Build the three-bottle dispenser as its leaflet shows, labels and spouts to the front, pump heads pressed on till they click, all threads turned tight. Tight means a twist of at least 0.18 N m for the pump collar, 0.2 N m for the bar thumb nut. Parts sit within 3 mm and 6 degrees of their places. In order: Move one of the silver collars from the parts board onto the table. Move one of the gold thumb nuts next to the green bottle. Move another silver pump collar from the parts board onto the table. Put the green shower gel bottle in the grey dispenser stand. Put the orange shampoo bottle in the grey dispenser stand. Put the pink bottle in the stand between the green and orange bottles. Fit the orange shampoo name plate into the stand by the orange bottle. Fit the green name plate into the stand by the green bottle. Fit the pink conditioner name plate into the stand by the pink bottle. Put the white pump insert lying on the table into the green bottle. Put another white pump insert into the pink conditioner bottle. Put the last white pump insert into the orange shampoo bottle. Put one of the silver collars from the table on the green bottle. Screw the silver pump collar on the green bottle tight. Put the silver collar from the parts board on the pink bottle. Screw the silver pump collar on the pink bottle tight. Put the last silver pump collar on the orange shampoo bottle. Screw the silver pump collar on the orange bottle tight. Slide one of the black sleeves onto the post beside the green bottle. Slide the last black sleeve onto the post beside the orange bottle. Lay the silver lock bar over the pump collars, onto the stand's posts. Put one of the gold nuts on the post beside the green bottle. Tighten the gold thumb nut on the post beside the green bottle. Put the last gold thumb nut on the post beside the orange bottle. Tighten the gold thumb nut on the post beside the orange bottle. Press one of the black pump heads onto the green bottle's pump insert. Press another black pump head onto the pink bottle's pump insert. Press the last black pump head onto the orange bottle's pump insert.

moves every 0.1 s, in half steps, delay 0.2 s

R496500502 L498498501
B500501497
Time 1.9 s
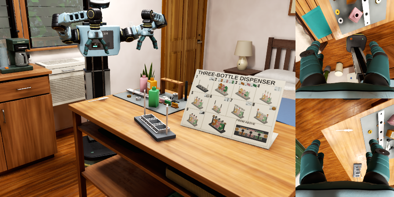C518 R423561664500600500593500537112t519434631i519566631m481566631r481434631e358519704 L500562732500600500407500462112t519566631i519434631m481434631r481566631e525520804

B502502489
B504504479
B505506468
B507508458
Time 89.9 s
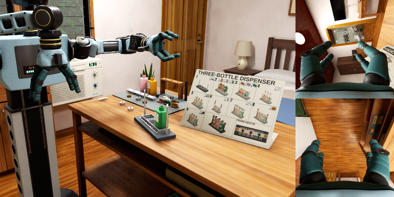C518 R430561452500600500574500568112t519434631i519566631m481566631r481434631e356520466 L527533526567494426523597513060t519538631i519462631m481462631r481538631e472548641

L415558540597572373500
L422598558608572383500e458428533
L436626585617572396500e462428522
L454638616620570411500e464430514
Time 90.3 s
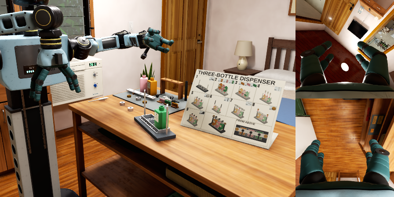C518 R430561453500600500574500568112t519434631i519566631m481566631r481434631e356520466 L513531528527495404587543522060t519538631i519462631m481462631r481538631e465540649

L471632644624566427500
L484614664621562442500
L494586675617556455500
L501558675610548465500e479442486
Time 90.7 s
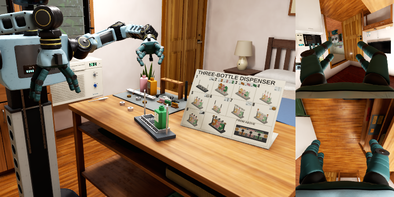C518 R430561453500600500574500568112t519434631i519566631m481566631r481434631e356520466 L504553543501550413599485493060t519538631i519462631m481462631r481538631e458528653

L502532665601540477500e485448483
L503510649589532485500e488454481
L502494630576524490500e493460481
L500486604562518493500e495468482
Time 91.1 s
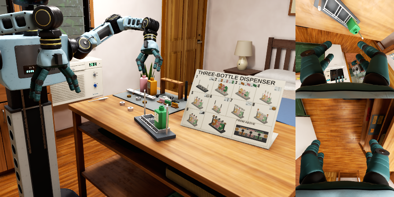C518 R430561453500600500574500568112t519434631i519566631m481566631r481434631e356520466 L503567571498590457587480455060t519538631i519462631m481462631r481538631e453518652

L499484577546514497500e497476486
L498486548530508498500e501484488
hold
L498494510
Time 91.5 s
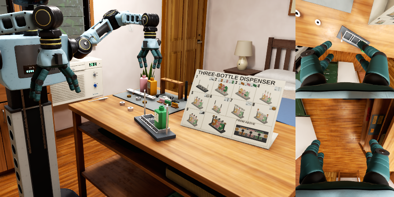C518 R430561453500600500574500568112t519434631i519566631m481566631r481434631e356520466 L504566590500600493580496440060t519538631i519462631m481462631r481538631e451513650

L497496504503500501500
hold
hold
hold
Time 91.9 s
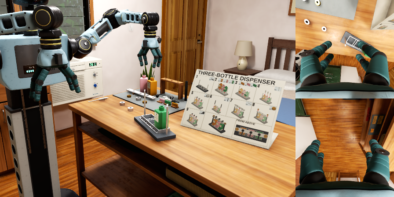C518 R430561453500600500574500568112t519434631i519566631m481566631r481434631e356520466 L504565593500600500579500439060t519538631i519462631m481462631r481538631e451512650

L497508529500506500500
L499516559499512498500
L501528601499516498500
L501536628500518500500
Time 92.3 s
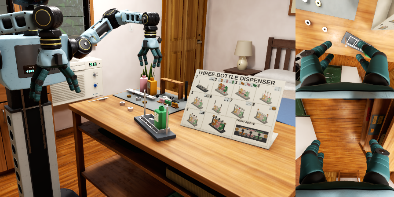C518 R430561452500600500574500568112t519434631i519566631m481566631r481434631e356520466 L504566595500600500578500437060t519538631i519462631m481462631r481538631e451512650

L501542646500520500500
L503544654502518499500
L504546656502518499500
L504546656503516501500
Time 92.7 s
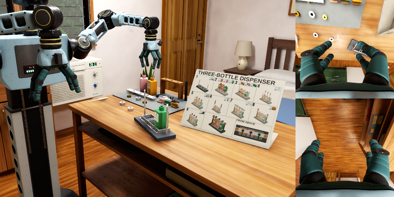C518 R430561453500600500574500568112t519434631i519566631m481566631r481434631e356520466 L505572615500600499571499430060t519538631i519462631m481462631r481538631e442513657

L502546657503516501500
L502546657502514499500
L503548658504516498500
L503548658504516498500
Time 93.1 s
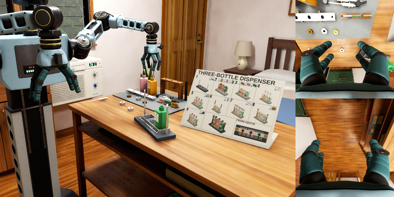C518 R430561453500600500574500568112t519434631i519566631m481566631r481434631e356520466 L507579639499600499565499424060t519538631i519462631m481462631r481538631e434516661

L503548658504516498500
L504550656504516498500
L503552654504520498500
L502554648504522498500
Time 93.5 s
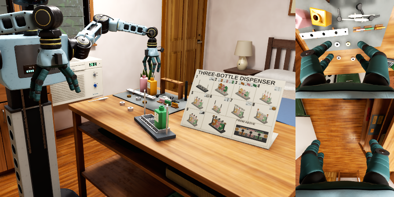C518 R430561453500600500574500568112t519434631i519566631m481566631r481434631e356520466 L508587664500600499558499418060t519538631i519462631m481462631r481538631e432520664

L502546616504518498500
L500536579504512500500
L499520541
L498508519
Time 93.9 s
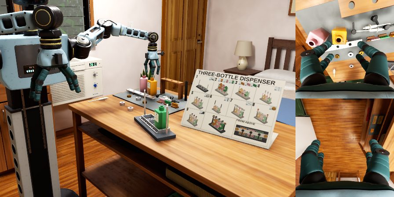C518 R430561453500600500574500568112t519434631i519566631m481566631r481434631e356520466 L509596686500600499549499413060t519538631i519462631m481462631r481538631e435526665

L497502508502502499500
hold
hold
hold
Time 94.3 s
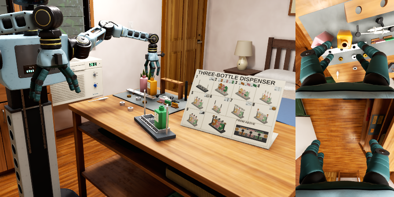C518 R430561453500600500574500568112t519434631i519566631m481566631r481434631e356520466 L509598689500600500547500412060t519538631i519462631m481462631r481538631e437528665

L498514501t500505500i500495500m500495500r500505500
L498532501500502500500
L498552501
L498566501501504497500
L500572500501502497500e513530503
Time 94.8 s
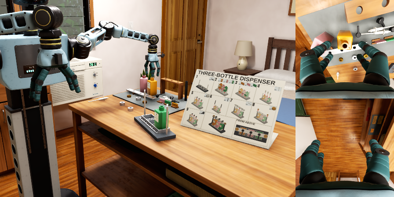C518 R430561453500600500574500568112t519434631i519566631m481566631r481434631e356520466 L509600690500600500547500412066t519541631i519459631m481459631r481541631e438529665

L497568499e511532503
L497554499
L497536499
L496520500
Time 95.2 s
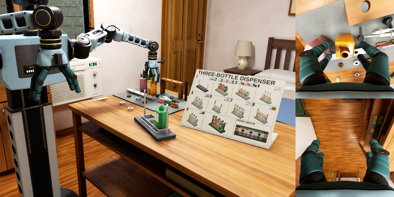C518 R430561453500600500574500568112t519434631i519566631m481566631r481434631e356520466 L509611690501600500546500411069t519542631i519457631m481458631r481543631e439533666

hold
hold
hold
hold
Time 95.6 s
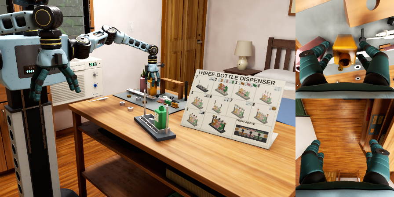C518 R430561453500600500574500568112t519434631i519566631m481566631r481434631e356520466 L509616690501600500546500411069t519542631i519457631m481458631r481543631e440535666

Lt500489500i500512500m500512500r500487500
hold
Lt500489500i500512500m500512500r500488500
Lt500497499i500505499m500505499
Lt500489498i500517497m500517497r500483497
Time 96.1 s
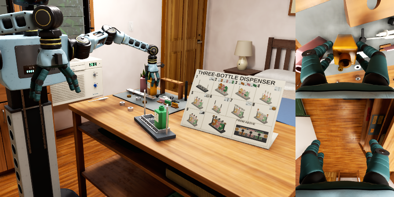C518 R430561453500600500574500568112t519434631i519566631m481566631r481434631e356520466 L509616690501600500546500411051t519533631i519466631m481466631r481533631e440535666

Lt500481495i500529491m500530491r500471491
Lt500476492i500535487m500536486r500464486
Lt500477493m500534487r500466487
Lt500480494i500532489m500532488r500468488
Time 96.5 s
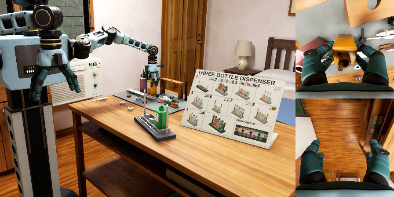C518 R430561453500600500574500568112t519434631i519566631m481566631r481434631e356520466 L509616690501600500546500411044t519530631i519470631m481470631r481530631e440535666

Lt500481494i500530489m500530489r500470489
Lt500482495i500529490m500529490r500471490
Lt500483496i500528491m500528491r500472491
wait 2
L497482499r500473491
L499464498i500527491
L503446489
L512432476
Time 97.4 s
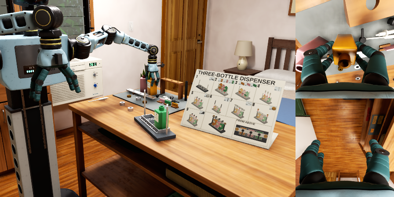C518 R430561453500600500574500568112t519434631i519566631m481566631r481434631e356520466 L509615690501600500546500411044t519530630i519470631m481470631r481530631e440535666

L526422450
L538416422500502500500
L545414396
L548416376498502501500
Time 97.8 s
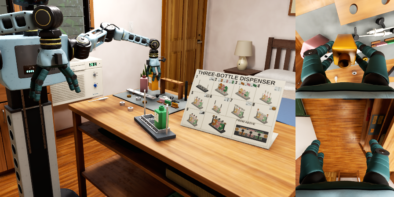C518 R430561453500600500574500568112t519434631i519566631m481566631r481434631e356520466 L512604685501600500546500411044t519530630i519470631m481470631r481530631e439531665

L544420363498502501500e531486482
L539426354498502501500e536494482
L530430349498502501500
L523436344
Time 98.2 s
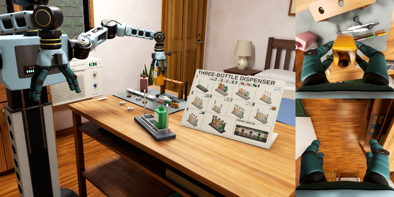C518 R430561453500600500574500568112t519434631i519566631m481566631r481434631e356520466 L520591666501600501545500411044t519530630i519470631m481470631r481530631e442527663

L515440341
L506446337498502501500
L496452335
L485460337
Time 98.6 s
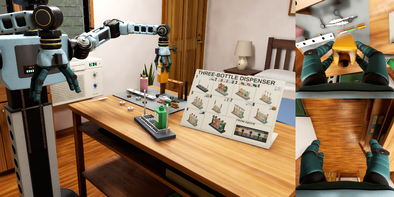C518 R430561453500600500574500568112t519434631i519566631m481566631r481434631e356520466 L524581641500600501544501410044t519530630i519470631m481470631r481530631e448526659

L475468335497502499500
L465478336e560550464
L456492336497502499500
L448506342
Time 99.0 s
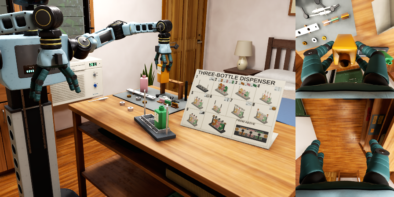C518 R430561453500600500574500568112t519434631i519566631m481566631r481434631e356520466 L522575615500600501543501410044t519530630i519470631m481470631r481530631e456528655

L442522354498502501500
L440538371
L445548393
L450556418
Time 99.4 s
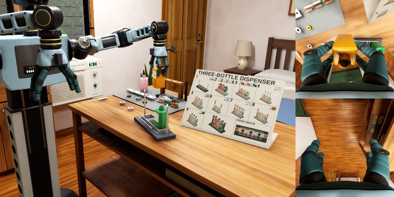C518 R430561453500600500574500568112t519434631i519566631m481566631r481434631e356520466 L515576590500600501542501409044t519530630i519470631m481470631r481530631e466539648

L458562436
L463570450498502501500
L471576461
L476580472
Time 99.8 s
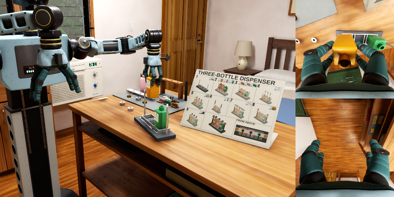C518 R430561453500600500574500568112t519434631i519566631m481566631r481434631e356520466 L507586577500600501542501409044t519530630i519470631m481470631r481530631e471549642

L481580481
L485576488
L490562494
L492546497
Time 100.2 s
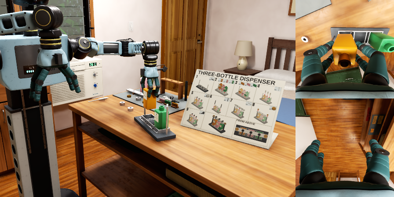C518 R430561453500600500574500568112t519434631i519566631m481566631r481434631e356520466 L504599572499600500541501409044t519530630i519470631m481470631r481530631e472552641

L496528500
hold
hold
hold
